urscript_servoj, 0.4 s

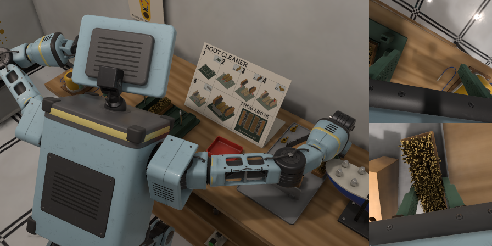R joints 124 69 -97 52 -85 84 -4, 514 -673 788, 2 1 -100, -24 -97 -1, 43. L joints 153 68 -93 134 -66 99 -112, 359 281 947, -1 0 -100, 0 100 0, 110. Torso joints 290. Base. Camera -525 -587 1955, 62 31 -72, 43 -90 -3
servoj([2.1727, 1.2125, -1.6846, 0.9082, -1.4874, 1.4673, -0.0616]) # right
rq_move(155) # right
servoj([2.6624, 1.1825, -1.6292, 2.3347, -1.1533, 1.7301, -1.9609]) # left
rq_move(0) # left
set_torso([0.290])
set_base([0.000, 0.000, 0.0000])

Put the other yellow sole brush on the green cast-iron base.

servoj([2.3078, 1.2378, -1.6758, 0.9740, -1.5349, 1.6001, -0.0183]) # right
rq_move(177) # right
servoj([2.6621, 1.1838, -1.6294, 2.3358, -1.1537, 1.7298, -1.9612]) # left
